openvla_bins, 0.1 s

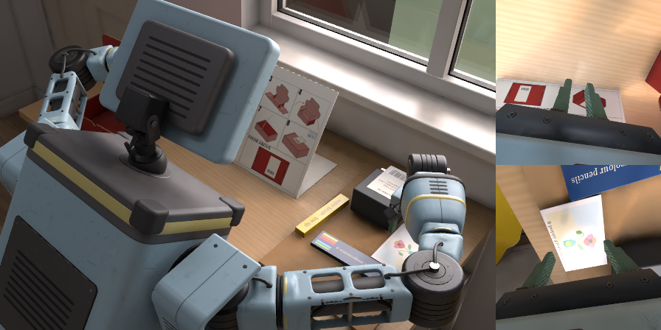R 374 166 1270, 5 74 67, -74 -43 52, 85. L -129 -94 1454, 5 74 67, -66 -48 58, 24. Base. Camera 1009, 0 -77 -64

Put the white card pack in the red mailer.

126 130 127 127 127 129 246 128 128 128 128 128 128 56 128 128 128
